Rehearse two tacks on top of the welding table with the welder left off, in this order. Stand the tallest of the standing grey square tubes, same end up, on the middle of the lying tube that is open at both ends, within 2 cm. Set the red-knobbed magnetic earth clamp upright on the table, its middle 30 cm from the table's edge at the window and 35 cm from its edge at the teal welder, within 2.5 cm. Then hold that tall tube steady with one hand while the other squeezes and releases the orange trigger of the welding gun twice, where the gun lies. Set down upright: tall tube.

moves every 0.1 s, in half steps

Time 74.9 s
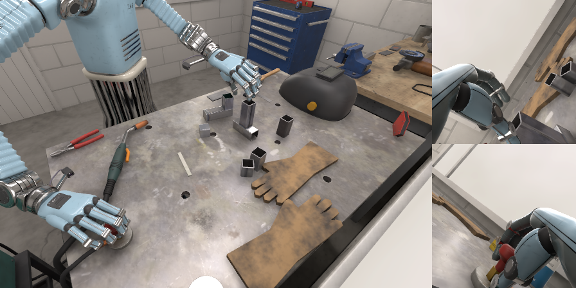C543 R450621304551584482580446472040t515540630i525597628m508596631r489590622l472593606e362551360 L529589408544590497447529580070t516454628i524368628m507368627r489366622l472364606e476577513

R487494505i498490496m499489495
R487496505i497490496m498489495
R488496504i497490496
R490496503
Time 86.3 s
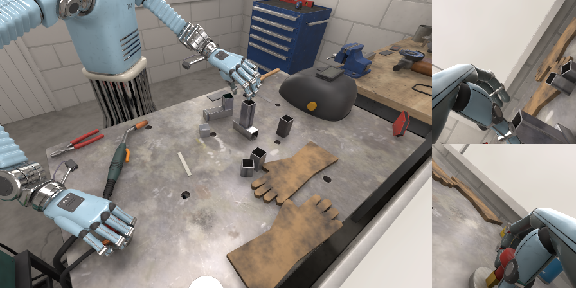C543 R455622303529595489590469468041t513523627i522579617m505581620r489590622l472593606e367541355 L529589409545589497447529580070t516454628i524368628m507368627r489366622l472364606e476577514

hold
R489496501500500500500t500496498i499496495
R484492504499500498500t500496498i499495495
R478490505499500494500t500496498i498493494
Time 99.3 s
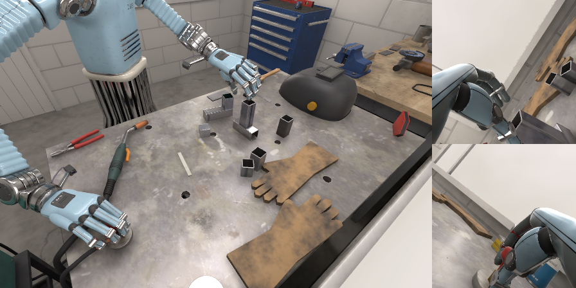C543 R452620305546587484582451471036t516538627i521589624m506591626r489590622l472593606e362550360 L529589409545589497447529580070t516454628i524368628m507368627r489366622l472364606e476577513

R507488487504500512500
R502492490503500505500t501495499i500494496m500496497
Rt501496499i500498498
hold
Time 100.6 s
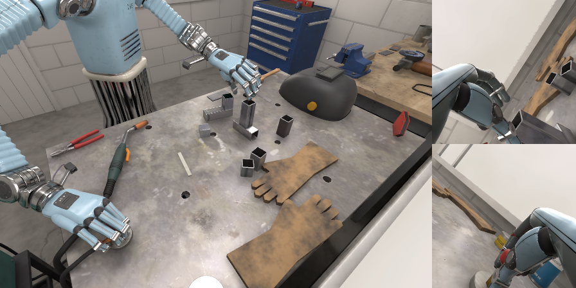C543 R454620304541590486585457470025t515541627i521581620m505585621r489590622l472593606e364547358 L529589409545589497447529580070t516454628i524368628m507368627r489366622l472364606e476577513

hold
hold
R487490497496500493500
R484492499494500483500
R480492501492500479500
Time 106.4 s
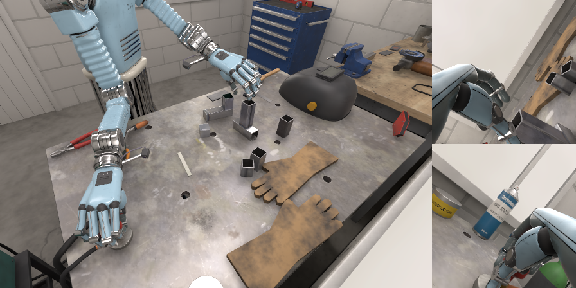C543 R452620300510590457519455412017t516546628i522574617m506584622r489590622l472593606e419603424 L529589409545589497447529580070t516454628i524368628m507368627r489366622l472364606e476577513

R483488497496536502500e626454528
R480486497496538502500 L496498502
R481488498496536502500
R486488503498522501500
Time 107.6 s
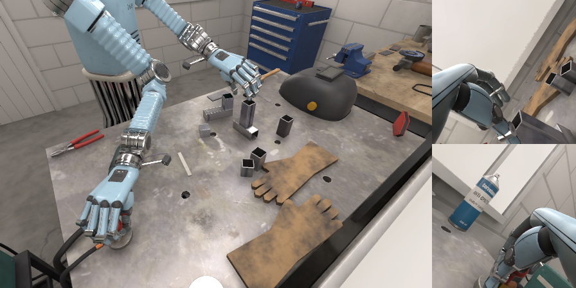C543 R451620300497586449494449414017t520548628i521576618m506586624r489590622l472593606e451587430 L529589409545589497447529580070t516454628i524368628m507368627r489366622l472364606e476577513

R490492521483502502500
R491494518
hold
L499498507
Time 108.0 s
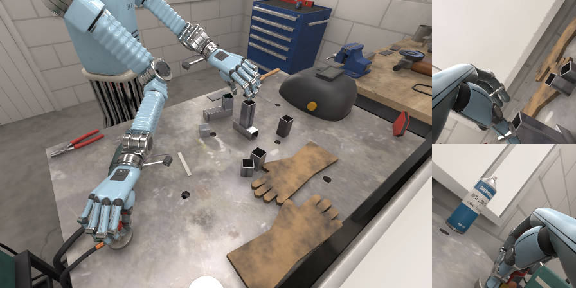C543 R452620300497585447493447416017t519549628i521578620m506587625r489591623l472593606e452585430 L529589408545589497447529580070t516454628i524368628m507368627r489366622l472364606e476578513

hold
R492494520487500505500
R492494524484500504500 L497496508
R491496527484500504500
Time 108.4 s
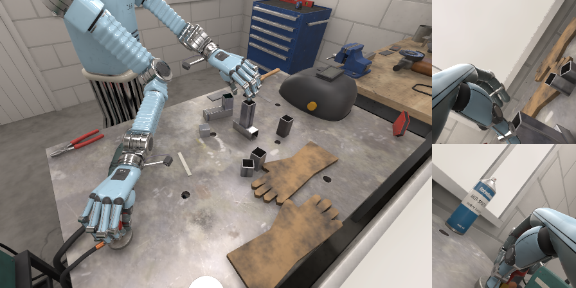C543 R452620301497584445493445417018t519550628i521579620m506588625r489592623l472593606e452585431 L529589408545589498447529580070t516454628i524368628m507368627r489366622l472364606e476578513

R491496527484500504500
R491496527485500505500
Ri500497497
Rt498499500m500496497
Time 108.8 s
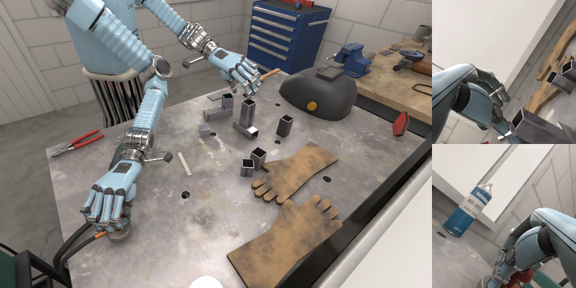C543 R451619304496581441494441420013t517548628i522574615m505582620r489590622l472593606e452585433 L529589410545589497447529580070t516454628i524368628m507368627r489366622l472364606e476578514

R497506495t498500500m500498498
hold
hold
hold
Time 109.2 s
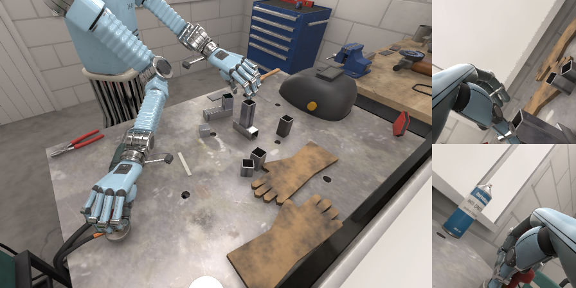C543 R451619304496580440494440420013t516549628i521574615m505581620r489590622l472593606e452585433 L529589410545589497447529580070t516454628i524368628m507368627r489366622l472364606e476578513

hold
hold
hold
hold
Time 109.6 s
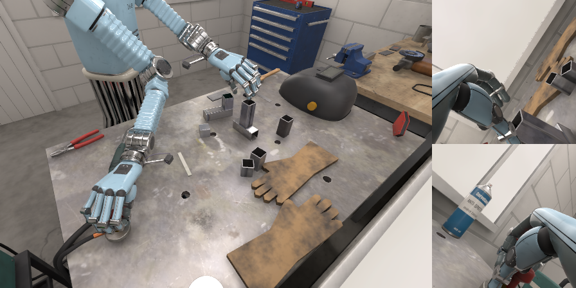C543 R451619304496580440494440420013t516548628i521574615m505582620r489590622l472593606e453585433 L529589409545589497447529580070t516454628i524368628m507368627r489366622l472364606e476578513

hold
hold
hold
hold
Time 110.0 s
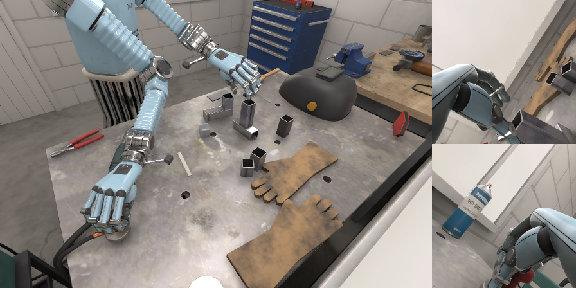C543 R451619304496580440494440420013t516548628i521574615m505582620r489590622l472593606e453585433 L529589409545589497447529580070t516454628i524368628m507368627r489366622l472364606e476577513

hold
R495504498503500501500m500499499
R495502498509500500500
R493502499512500501500t500499500i500501500m500501500r500501500l500501500
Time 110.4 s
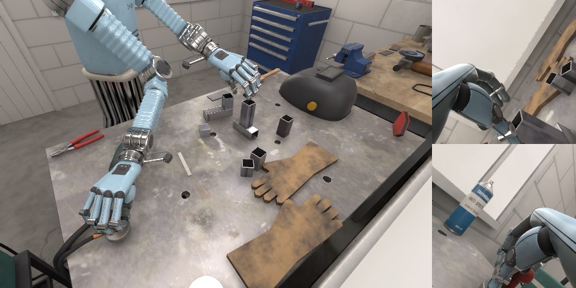C543 R451619304496583444494444417013t516549628i521574615m505582620r489590622l472593606e452586433 L529589409545589497447529580070t516454628i524368628m507368627r489366622l472364606e476578514

R494502501513500500500t500496500i500503501m500503500r500504500l500504500
R495500503513500500500t500493500i500507503m500507501r500505500l500507500
R495498503513500500500t500485498i500532509m499532504r500520500l500518501
R495496503513500500500t500486498i501540511m499543504r500533500l500525501
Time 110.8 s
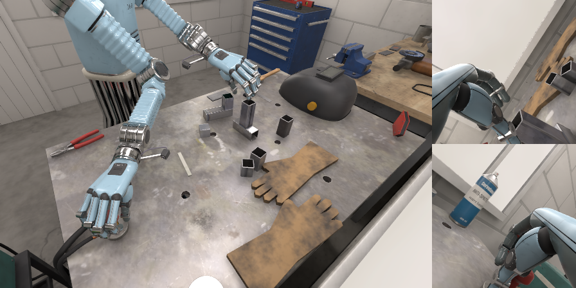C543 R450620304497589454493454412045t516538628i521595623m505603624r489604623l472607607e450587433 L529589409545589497447529580070t516454628i524368628m507368627r489366622l472364606e476578513

R495498503513500500500t500492498i502532507m500535504
R496500505513500500500t500501500i503520502m501514502r500514499l501514498
R494498505513500498500t500507501i502510500m502501501r500504499l500509499e505494497
R494498505513500498500t500510501i501506500e512492496
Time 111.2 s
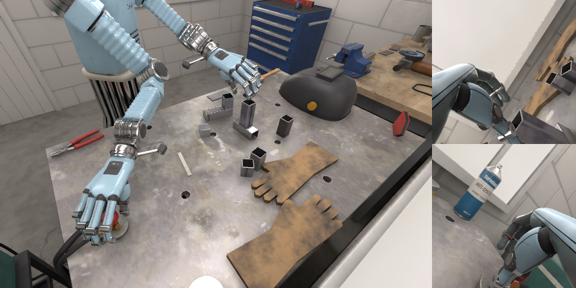C543 R449620306498593463493463407070t516538627i524623627m506626627r489626622l472627606e449587433 L529589409545589497447529580070t516454628i524368628m507368627r489366622l472364606e476577514

R495498507513500500500t500510501l500503500
R495500507512500501500t500510500i501502500
R494498505511500499500t500510500e511490495
R494500505509502500500i500501500e513488495
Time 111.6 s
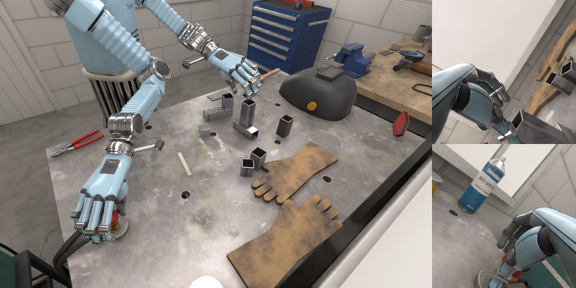C543 R448620308498596472493472404058t516551628i525625627m507625627r489626622l472628606e451586432 L529589409545589497447529580070t516454628i524368628m507368627r489366622l472364606e476578514

R494500505508502498500e512490496
R494502505506500499500e512490496
R496500505504500500500e511490499
R497500504e506494499
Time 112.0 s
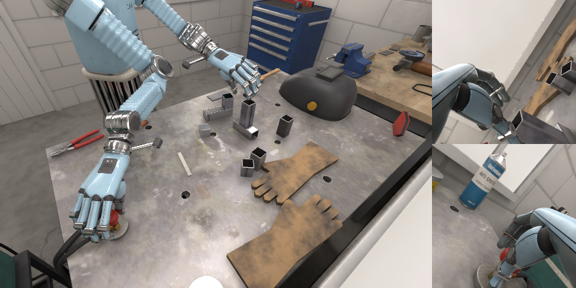C543 R447620309498597476492476403056t516553628i525625627m507625627r489626622l472628606e454584431 L529589409545589497447529580070t516454628i524368628m507368627r489366622l472364606e476577514

Re503498501
hold
hold
R496498505
R490498507e501498506
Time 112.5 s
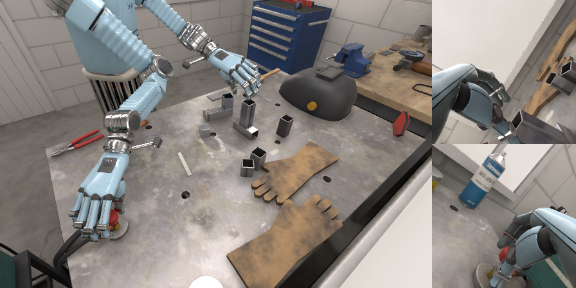C543 R446620309498597476492476403056t516553628i525625627m507625627r489626622l472628606e454584431 L529589409545589497447529580070t516454628i524368628m507368627r489366622l472364606e476577514

R488500508e505496504
R490500507e505496504
Re502498504
hold
R498500501
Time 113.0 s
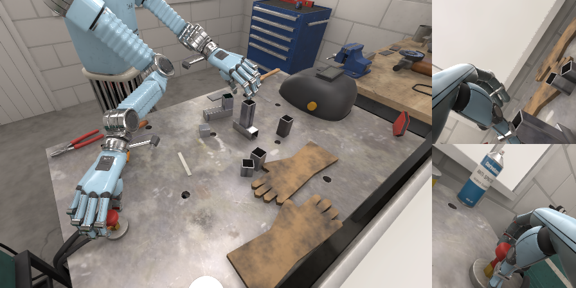C543 R444620311498597476492476403056t516553628i525625627m507625627r489626622l472628606e454583432 L529589409545589497447529580070t516454628i524368628m507368627r489366622l472364606e476577513

L500500500
Rt500505499i500495500m500495500r500495500l500495500
hold
Rt500505499i500495500m500495500r500495500l500495500
Rt500505499i500495500m500495500r500495500l500495500
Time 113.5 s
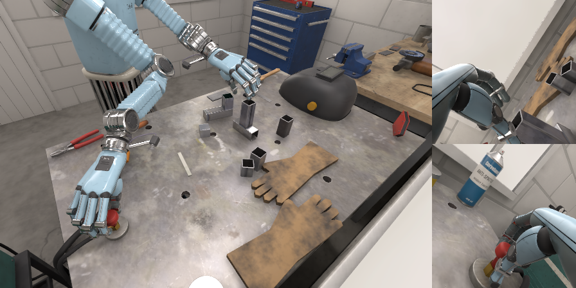C543 R444620311498597476492476403043t516561627i525620627m507620627r489621622l472623606e454583432 L529589409545589497447529580070t516454628i524368628m507368627r489366622l472364606e476577513

Rt500505499i500495500m500495500r500495500l500495500
Rt499500500i500495500m500495500r500495500l500495500
Rt500498500i500495500m500495500r500495500l500495500
Ri500495500m500495500r500495500l500495500
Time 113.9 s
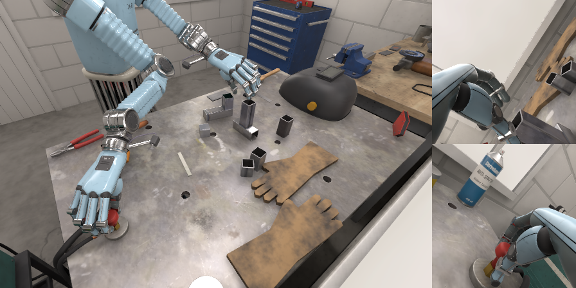C543 R444620311498597476492476403035t516562627i525614627m507613627r489614622l472616606e454583433 L529589409545589497447529580070t516454628i524368628m507368627r489366622l472364606e476577513

Ri500501500m500495500r500495500l500495500
Rm500495500r500495500l500495500
Rm500495500r500495500l500495500
Rm500495500r500495500l500495500
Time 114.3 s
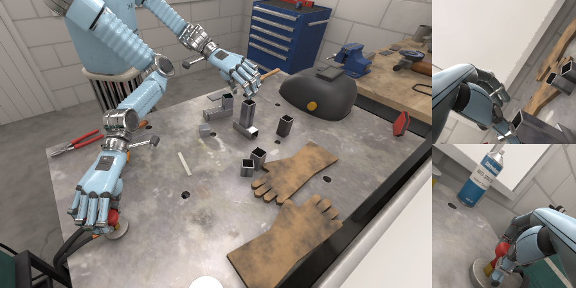C543 R444620311498597476492476403033t516562627i525615627m507607627r489608622l472610606e454583432 L529589409545589497447529580070t516454628i524368628m507368627r489366622l472364606e476577513

Rm500495500r500495500l500495500
Rm500495500r500495500l500495500
Rm500495500r500495500l500495500
Rm500495500r500495500l500495500
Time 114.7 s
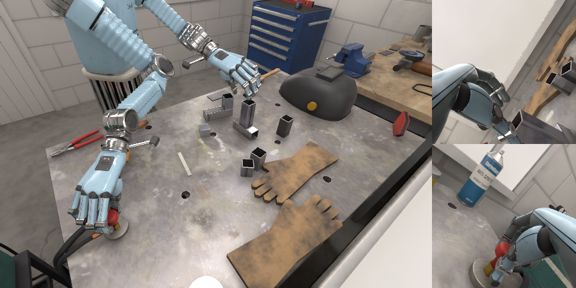C543 R444620311498597476492476403030t517562627i525616627m507602628r489602622l472603606e454583432 L529589409545589497447529580070t516454628i524368628m507368627r489366622l472364606e476577513

Rm500495500r500495500l500495500
Rm500494499r500495500l500495500
Rm500494499r500495500
Rt500497498m500497499
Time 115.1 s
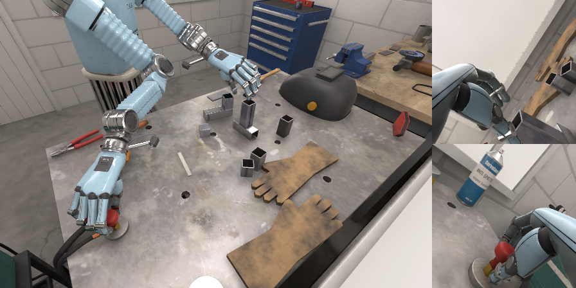C543 R444620310498597476492476403028t517563628i525616627m507599628r489595622l472598606e454583432 L529589409545589497447529580070t516454628i524368628m507368627r489366622l472364606e476577513

Rt500514497i500492499m500494498r500503500l501504500
R502498504t501524493i499487498m499492497
Rt502528490i499485497m499490496
Rt501517492i499489498l500501500
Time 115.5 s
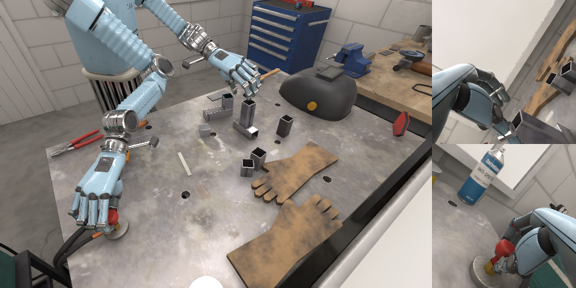C543 R444621311498597477492476403005t517579623i524608626m506594626r489599622l473602606e454584432 L529589409545589497447529580070t516454628i524368628m507368627r489366622l472364606e476577513

Rt501514494i499489498m500493498r500499500l500499500
Rt501513495r500498500l500498500
Ri499488498
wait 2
Re491508500
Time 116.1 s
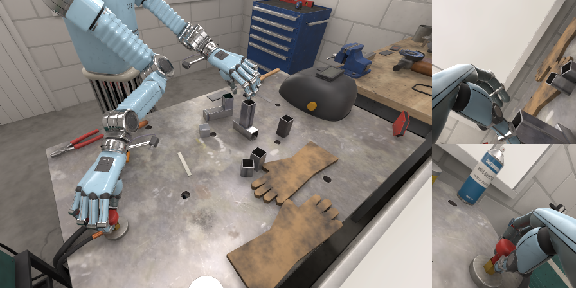C543 R444621311498597477492477403004t517580624i525607627m506593626r489597622l473600606e454583433 L529589409545589497447529580070t516454628i524368628m507368627r489366622l472364606e476577513

Re467528501
Re445544503
Re435548500
R504492498497498499500e428546494
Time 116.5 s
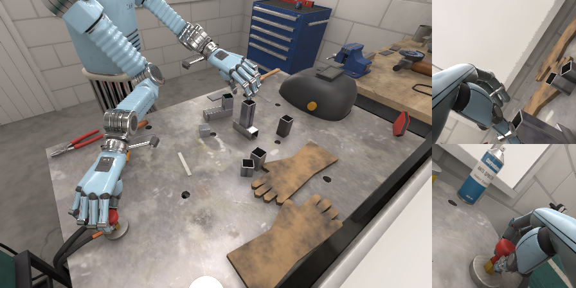C543 R444621311497597477492477403004t517580624i525607627m506593626r489597622l473600606e444591433 L529589409545589497447529580070t516454628i524368628m507368627r489366622l472364606e476578513

Re425544489
Re420540485
R504492500e417538477
Re413534470
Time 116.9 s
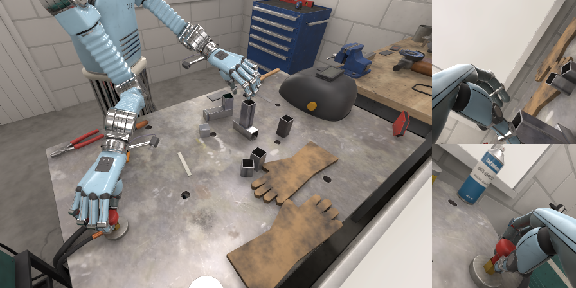C543 R444621311497597477492477403004t517580624i525607627m506593626r489597622l473600606e428600430 L529589409545589497447529580070t516454628i524368628m507368627r489366622l472364606e476577513

Re411528462
Re410520456
Re408514448
Re409506441
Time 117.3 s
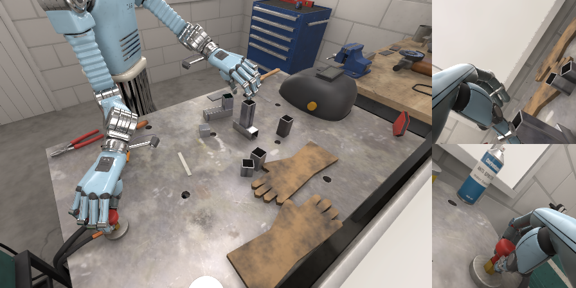C543 R444621311497597476492476403004t517580624i525607627m506593626r489597622l473600606e409605421 L529589409545589497447529580070t516454628i524368628m507368627r489366622l472364606e476577513

Re413498435
Re415488431
R505490504493498499500e432486450
R505486509484498499500e451490475
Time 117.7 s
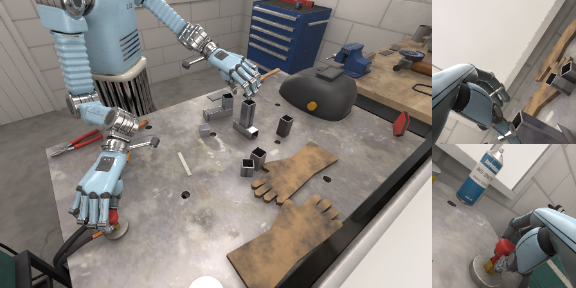C543 R444621311497596474492474404004t517580624i525608627m506593627r489597622l473600606e392603408 L529589409545589497447529580070t516454628i524368628m507368627r489366622l472364606e476577513

R505482513478498500500t501512495i498487496m500495499e461494490
R505478515476498501500e471498501
R506474520476498501500t501513494i498488497m500493498e477498503
R505470522473496500500e473494500
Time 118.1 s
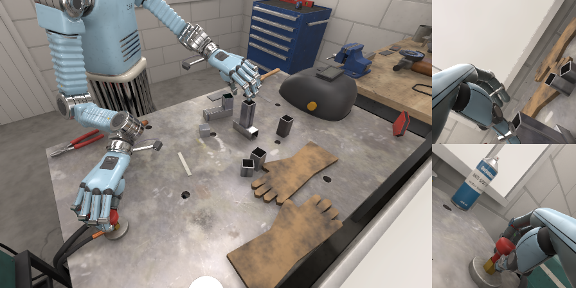C543 R443622311495593463492463408005t516582624i526610629m507595628r489597622l473600606e386602407 L529590408545589498447528580070t516454628i524368628m507368627r489366622l472364606e476578513

R506466526469496500500e476496506
R508462529468498498500e485500514
R508458534468498498500
R509456536465496498500
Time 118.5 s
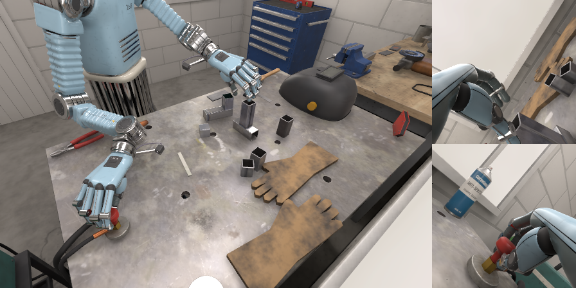C543 R444618312495586449493449414000t516585622i525608628m507594628r489597622l473600606e383602408 L529589408545589498447528580070t516454628i524368628m507368627r489366622l472364606e476577514

R509460536472496498500
R501492511487498500500t502509497m499492497r500499500l500499500
hold
Rt502510496
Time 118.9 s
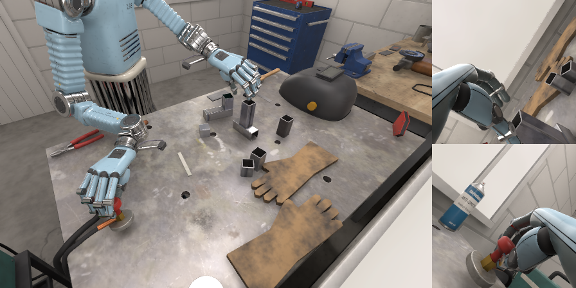C543 R445617315496581442494442419000t516585623i525608628m507594628r489596622l473599606e382602410 L529589409545589498447529580070t516454628i524368628m507368627r489366622l472364606e476577514

R496492506t502511495l500499500
hold
R500496500
hold
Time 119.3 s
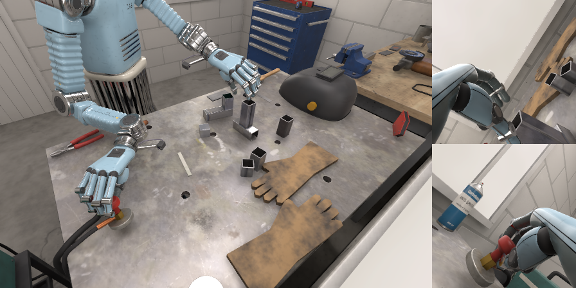C543 R444616315496581442494441419000t515585623i525607627m507593628r489596622l473598606e381602410 L529589409545589497447529580070t516454628i524368628m507368627r489366622l472364606e476577513

R504496503
hold
hold
R501496502
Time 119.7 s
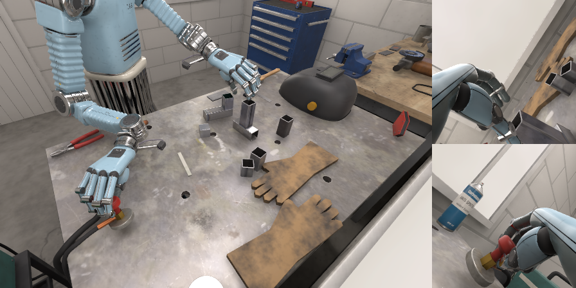C543 R445616315495581442494441419000t515585623i525607627m507593628r489596622l473598606e382602410 L529589409545589497447529580070t516454628i524368628m507368627r489366622l472364606e476577513

hold
hold
hold
hold
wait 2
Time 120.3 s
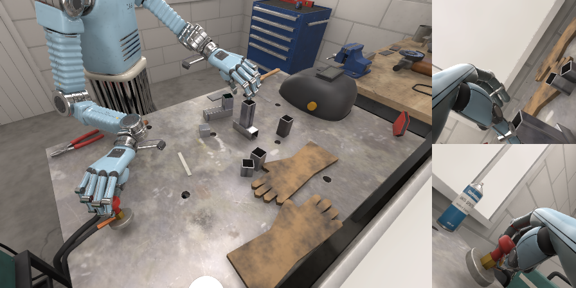C543 R444616315495581442494441419000t515586623i525607627m507593628r489596622l473598606e382602410 L529589409545589497447529580070t516454628i524368628m507368627r489366622l472364606e476577513

R514484511504496503500t502511494i499491498
R532470519510492506500
R549468526511490508500
R558474531511490508500
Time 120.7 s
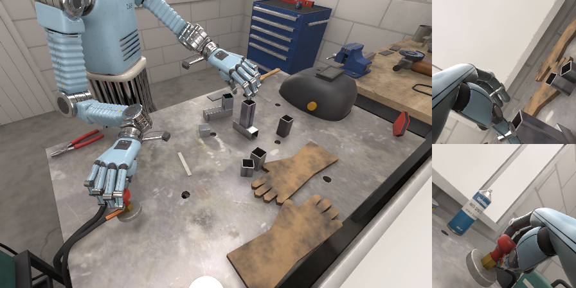C543 R452612319494584447501447415000t515587622i525607627m507593628r489596622l473598606e384602409 L529589409545589497447529580070t516454628i524368628m507368627r489366622l472364606e476577513

R562486533510492506500
R565494534507494505500e542504494
R565500534506494504500i499491499e540500486
R565500534506494504500t502510495e541500488
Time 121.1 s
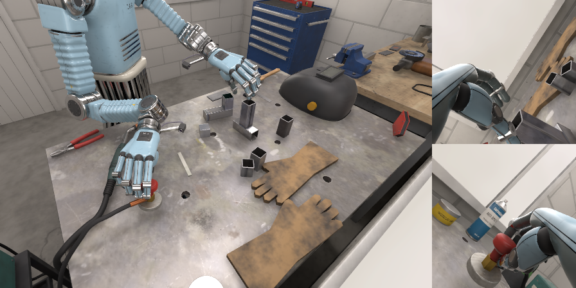C543 R465611325493587452507452413000t515587622i525605627m507593628r489596622l473598606e394603407 L529589409545589497447529580070t516454628i524368628m507368627r489366622l472364606e476577513

R563502535506494504500e541498488
R561502536506494504500i499496499e544498493
R560502534508494503500t502506498i499496498
R559506533509494504500m499492497
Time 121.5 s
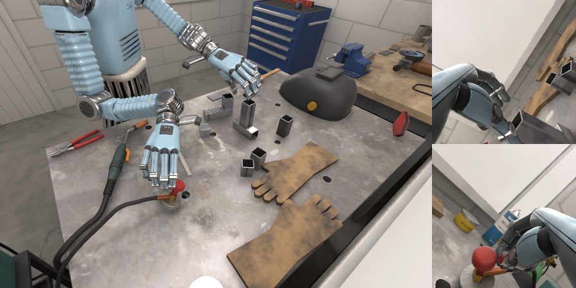C543 R478612332492589455511456411000t517589622i524600626m507593628r489596622l473598606e403603406 L529589409545589497447529580070t516454628i524368628m507368627r489366622l472364606e476577513

R561510532507494505500t501506497
R549508526506494504500t501505497m499493497e536496500
Rt500506498i500494499m500491497r500496500l500497500e513498495
R505506504
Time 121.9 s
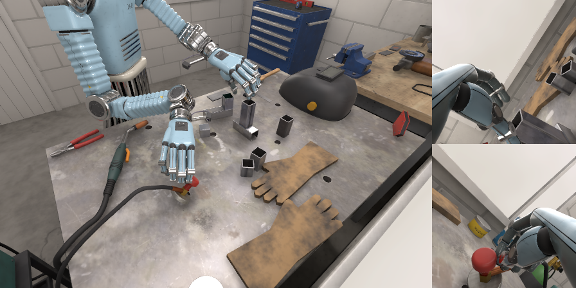C543 R486612337491590458515459410000t517590622i524600626m506592627r489595622l473598606e411602406 L529589409545589497447529580070t516454628i524368628m507368627r489366622l472364606e476578513

Rt500507497l500497500
R500498500500500500500t500508496i499494498
Ri499493498
Rt500509496
